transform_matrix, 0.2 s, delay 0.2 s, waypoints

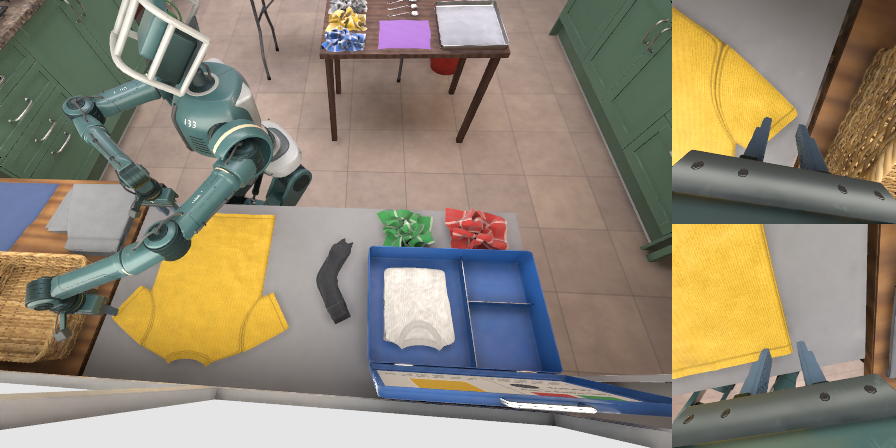R 337 68 829, 1 0 -100, 74 -67 0, 36. L 634 271 842, 1 -1 -100, 75 -66 2, 35. Base. Camera 177 865 1725, -25 -39 -89, -78 62 -5
right matrix: 0.675 0.738 0.009 0.337 0.738 -0.675 0.004 0.068 0.008 0.004 -1.000 0.829; gripper: 0.036
left matrix: 0.661 0.750 0.015 0.634 0.750 -0.661 -0.015 0.271 -0.001 0.021 -1.000 0.842; gripper: 0.035
base: 0.000 0.000 0.000

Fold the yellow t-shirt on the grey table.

right matrix: 0.676 0.737 0.006 0.336 0.737 -0.676 0.000 0.068 0.004 0.004 -1.000 0.801
left matrix: 0.661 0.750 0.017 0.635 0.750 -0.661 -0.014 0.270 0.000 0.022 -1.000 0.806
base: 0.000 0.001 0.001
